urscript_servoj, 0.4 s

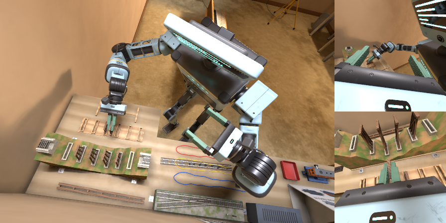R joints 89 46 -55 112 -126 54 21, 613 -128 93, 63 53 -56, 64 -77 0, 7. L joints 87 40 -5 118 -60 71 -18, 421 163 392, 8 -99 -7, -99 -7 -8, 110. Torso joints 328. Base. Camera 694 195 837, -42 -25 -87, -72 68 15
servoj([1.5568, 0.7957, -0.9685, 1.9615, -2.1944, 0.9344, 0.3637]) # right
rq_move(238) # right
servoj([1.5231, 0.7036, -0.0855, 2.0636, -1.0507, 1.2467, -0.3137]) # left
rq_move(0) # left
set_torso([0.328])
set_base([0.000, 0.000, 0.0000])

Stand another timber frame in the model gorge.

servoj([1.7087, 0.7227, -0.9460, 1.6308, -1.9435, 0.9345, 0.0707]) # right
rq_move(254) # right
servoj([1.5195, 0.7038, -0.0843, 2.0643, -1.0506, 1.2468, -0.3156]) # left
set_base([0.000, 0.000, -0.0001])
